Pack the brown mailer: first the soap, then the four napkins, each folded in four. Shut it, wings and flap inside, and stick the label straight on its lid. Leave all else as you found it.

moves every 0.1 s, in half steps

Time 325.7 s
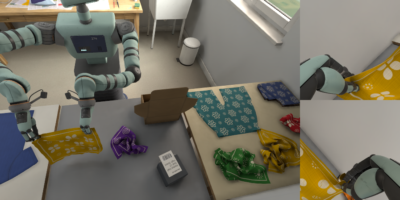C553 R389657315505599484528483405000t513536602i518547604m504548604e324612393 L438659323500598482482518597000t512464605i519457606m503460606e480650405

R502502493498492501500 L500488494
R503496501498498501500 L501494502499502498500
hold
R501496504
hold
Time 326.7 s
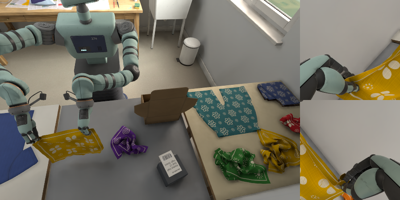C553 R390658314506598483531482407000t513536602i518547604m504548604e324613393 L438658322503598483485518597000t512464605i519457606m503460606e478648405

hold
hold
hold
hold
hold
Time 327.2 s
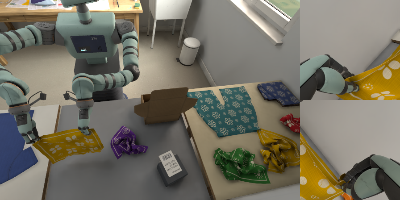C553 R390658314506598483531482407000t513536602i518547604m504548604e324613393 L438658322503598483485518597000t512464605i519457606m503460606e478648405

hold
hold
hold
hold
hold
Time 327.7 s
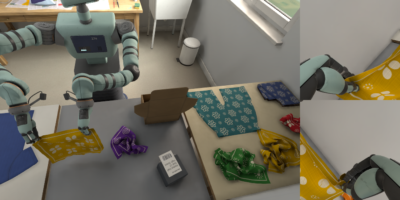C553 R390658314506598483531482407000t513536602i518547604m504548604e324613393 L438658322503598483485518597000t512464605i519457606m503460606e478648405

hold
hold
hold
hold
R502502487 L504500488
R501508472496500499500 L507506472496500499500
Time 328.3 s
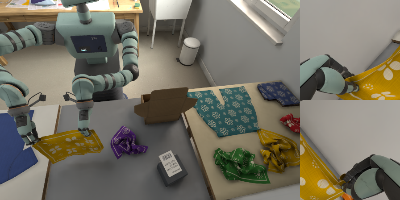C553 R390659312506598483531482407000t513536602i518547604m504548604e325613392 L439658319503598482485518597000t512464605i519457606m503460606e478647404

R501516461493500498500 L510512461493500498500
R502520457490500497500 L511516458491500499500
R501522468490500497500 L509516471491500499500
R500520487493498498500 L505516490491500499500
R500518511497500499500 L502516512498500501500
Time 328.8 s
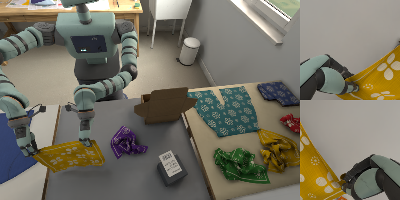C553 R390665303508597477531476408000t513536602i518547604m504548604e328620389 L441664311504597476485524596000t512464605i519457606m503460606e476647404

R498516530503500501500 L498516530503500501500
R495518546505500502500 L495516546505500502500e520524508
R492518556507500502500 L494518555507500502500e522528509
R493518560507500502500 L495518559509500501500
R495520557508500504500e481492511 L495520557509500501500
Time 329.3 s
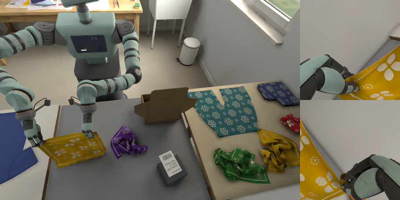C553 R388671316506598482531481407000t513536602i518547604m504548604e321619392 L439669324503598481485519597000t512464605i519457606m503460606e481655407

R495518553508500504500 L495520553506500500500
R494520549507500502500 L496522548506500500500
R495522546507500502500 L495522546507500502500
R494524544507500502500 L493522547507500502500
R494524544505500502500 L495524546506500500500
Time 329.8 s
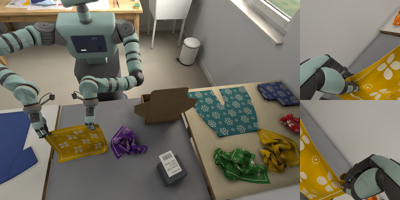C553 R386678329504599487532487406000t513536602i518547604m504548604e316619395 L437676337502599487485514598000t512464605i519457606m503460606e484664411

R496524544505500502500 L496524544506500500500
R496524544507500502500 L496526544506500500500
R496526544507500502500 L494526542507500502500
R496526544 L494526542507500502500e507520513
R496526542504500501500 L496528542506500500500
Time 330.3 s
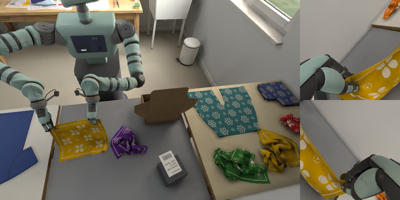C553 R384686340503600492532491406000t513536602i518547604m504548604e312621397 L435684348501600492485508599000t512464605i519457606m503460606e486672415

R496528542505500502500 L497528541504500501500
R496530542505500502500 L496528542504500501500
R495530540504500501500 L495528540504500501500
R495530540504500501500 L495530540504500501500
R497530539505500502500e499508498 L497532539504500501500
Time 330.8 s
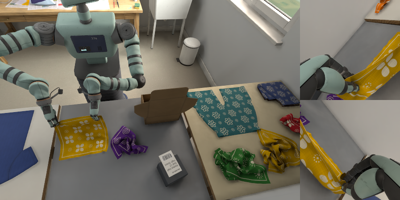C553 R382695351502600496532496405000t513536602i518547604m504548604e309624399 L433693359501600496485504599000t512464605i519457606m503460607e487680420

R497532539505500502500 L497532539504500501500e505524520
R496532537505500502500 L496532537506500500500
R496530537 L496530537
R496526531503500501500 L496528531504500501500
R499516522503498501500 L499516522
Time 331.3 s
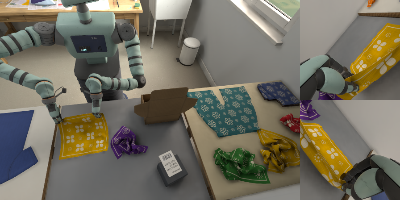C553 R381703360500600499532499405000t513536602i518547604m504548604e308627399 L432702368500600500485500599000t512464605i519457606m503460607e488686426

R500508513 L500508511
R502502506502500499500
hold
hold
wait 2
R500496500 L503496503
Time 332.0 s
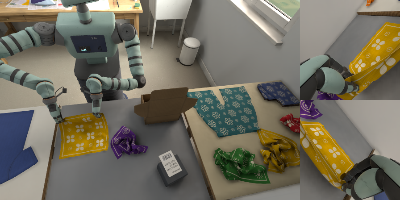C553 R381705361500600500532500405000t513536602i518547604m504548604e308628399 L432703369500600500485500599000t512464605i519457606m503460607e488687427

L503498503
L503498503
hold
hold
hold
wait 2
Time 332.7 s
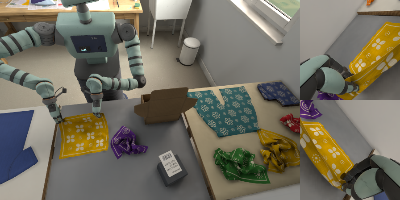C553 R381704361500600500532500405000t513536602i518547604m504548604e308628399 L432703369500600500485500599000t512464605i519457606m503460607e488687427

R501504510 L500504511
R498514520 L498512520
R498524530 L497522529
R496532537 L496530537
R495532540 L496532542
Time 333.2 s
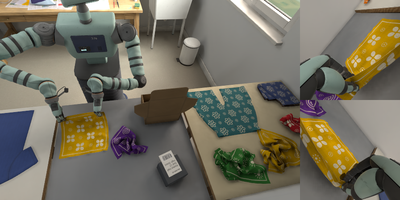C553 R380710366500600500532500405000t513536602i518547604m504548604e307632399 L431708374500600500485500599000t512464605i519457606m503460607e489691431

R496532542 L496532542
R496530542 L495530540
R495528540 L495530540e510514522
R496528542 L496532542e510512522
R496526542 L496532542
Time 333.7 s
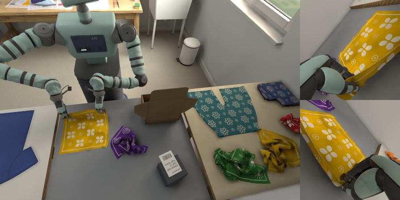C553 R379718376500600500532500405000t513536602i518547604m504548604e305640401 L430717384500600500485500599000t512464605i519457606m503460607e491696438

R496524542 L496530542
R495522540 L495528540
R497518535 L497522533
R498512524e502510499 L498514524
R498504513 L500506513
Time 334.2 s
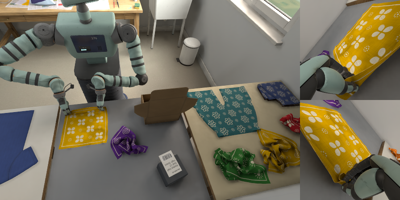C553 R377725386500600500532500405000t513536602i518547604m504548604e304646402 L428725394500600500485500599000t512464605i519457606m503460607e492700445

L502502506
hold
hold
hold
hold
Rt501508497i499494498m500498499e498510505 L501496502t502481493i497512495m501507496
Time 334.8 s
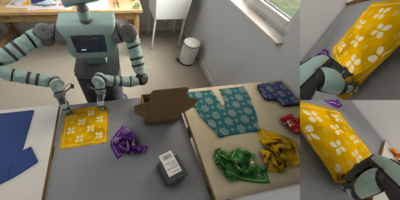C553 R377725387500600500532500405000t513536602i518547604m504548604e304646402 L428725395500600500485500599000t512464605i519457606m503460607e492701445

Rt503519490i499487494m500494497e485534522 Lt504470486i496520490m501511493
Rt505527484i498481490m500491496e473556539 Lt506461477i496526485m502515490
R501498504i498480490e474566547
Rt505524485e479568550
R501498502m501494498e484568552
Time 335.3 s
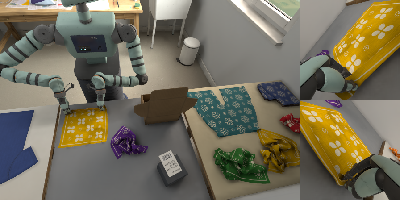C553 R377725387500600501532501405000t512542600i519546604m503543602e298659412 L428725395500600500485500599000t512462605i518457606m503462605e492700445

Rt505523486i497480490e488572557
Rm501494497e496576561 Lm502513492
Rt505523485i497479489m501493497e503580564
Rt506524485e513582567
Re523584572
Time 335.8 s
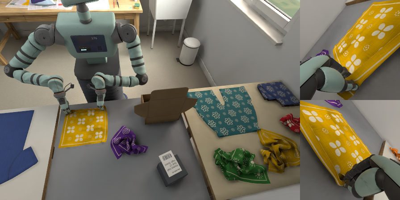C553 R377725387500600501532501405000t512542601i519545604m505543603e297680429 L428725395500600500485500599000t512462605i518457606m503462605e492700445

Rt505524484e535586577
Ri497479488m499492496e549584578
Re564580579
Re576576579
R501496502i497478488e590568576 L501498502
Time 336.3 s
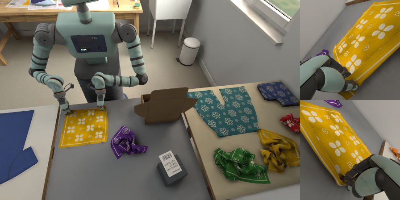C553 R377725387501600501532501405000t512542601i519546605m503542603e312702451 L428725395500600500485500599000t512462605i518457606m503463605e492700445

Rt505523485i497479489m501494496e586552565 Lt505465479i496525486m502511492
R501498502t503508495i498491496m500504500e551526537 L501498504t503481490i498511494m500499497
R500500506t501484503i499511501m500518503 L500498506t501510500i500488501m499479502
R499500509t501470504i499521501m500522503 L499500509t501525500i501478500m499473501
R498498511498500501500t502464504i499524500m500518502 L500500511t501528501i501476499m500470501
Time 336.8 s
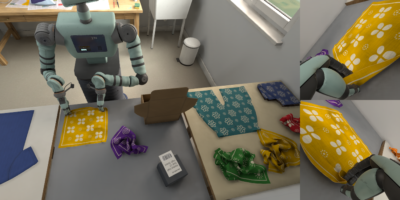C553 R377726388500600500532500405021t512525604i518558606m504559606e323709460 L428726396500600500485500599018t513474605i518444606m502442607e492701446

R500498513t501476501i500516499m500513500 L498498513t500525499i500482498m501483498
R501498515t500490500i500506500 L499498515t500512499i499492499m501493499
R500498517t500499500 L500500517t500504499
R498500518t500501500 L498500518m501501500e501502504
R498498518i500499500 L496498518i500501500
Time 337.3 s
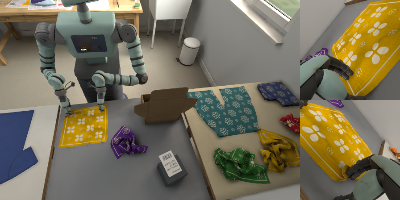C553 R376726392500600500532500405046t513510605i518569606m503568605e322709464 L427726400500600500485500599046t513490604i517431605m503431605e492702448

R497498520 L497498520m500501500
R498498524 L498498524
R498498524 L498498524
R497498522 L499498522
R498494518 L498492518
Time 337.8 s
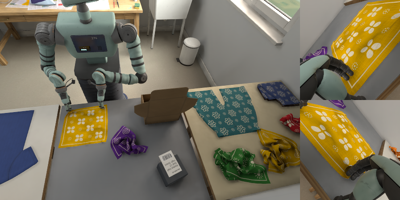C553 R375726398500600500532500405045t513510605i518568605m503568605e320708470 L427726405500600500485500599045t513489604i517432605m503432605e491704452

R498482513 L498480513
R499468509 L499468509
R504460499e543518496 L500462500e481506500
R504458486e599532505 L502460487
R504456469e583526471 L506456468
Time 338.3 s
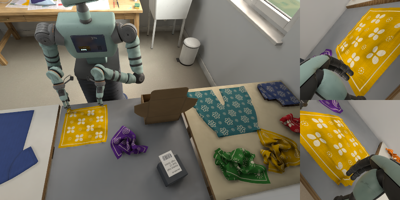C553 R375717396501600500532500405045t513510605i518568605m503568605e331711471 L427717404500600500485500599045t513490604i517432605m503432605e486706453

R507456459e538510432 L509454459
R506462458e512502426 L506462458
R503470467e510498444 L503472467500500500500
R503482484 L501484485
hold
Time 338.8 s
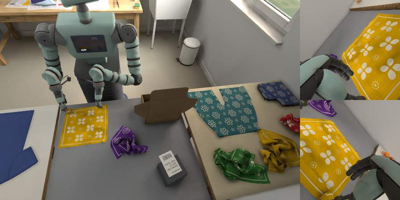C553 R377710388500600500532500405045t513510605i518568605m503568605e337713456 L428710396500600501485499599045t513489604i517432605m503432605e482704447

hold
hold
R505502479500504500500 L503502480
R511508454500508500500 L505506454
R515514433500510500500 L509512433
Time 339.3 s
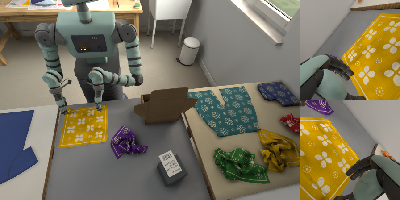C553 R378712381500600500529500404045t513510605i518568605m503568605e338712453 L428712389500600501485499599045t513489604i517432605m503432605e484702443

R517518422500514500500 L511518422
R515520429498516501500 L509522429498498501500e525462455
R512522445498516501500 L506524445
R506528464497510499500 L505528465
R503532480497506499500 L505532479
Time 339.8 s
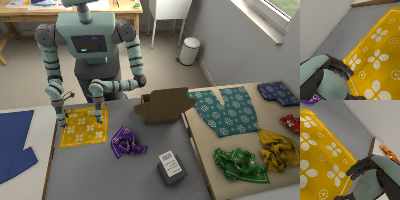C553 R382718366500600501517501402045t513510605i518568605m503568605e342711442 L430719374500600501484499599045t513489604i517432605m503432605e489694434

R502534489 L504534488
R503536490 L502534493
R501530496 L501528496
R500520500 L500520500
R501510502 L501510502
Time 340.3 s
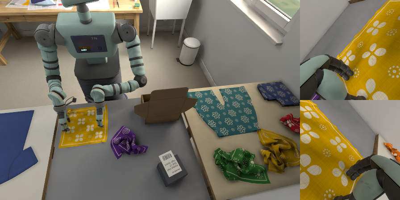C553 R382728363500600500516500401045t513510605i518568605m503568605e339711443 L431728372500600500484500599045t513489604i517432605m503432605e490694435

L501504502
R499500503
R501500502 Lm500499500
R501500502
Lt500500501
Rt500503500i500497500m500497500 Lt500497501i500503501m500502501
Rt500508500i500492500m500492500 Lt500491500i500508500m500508500
Rt500512500i500488500m500488500 Lt500488500i500512500m500512500
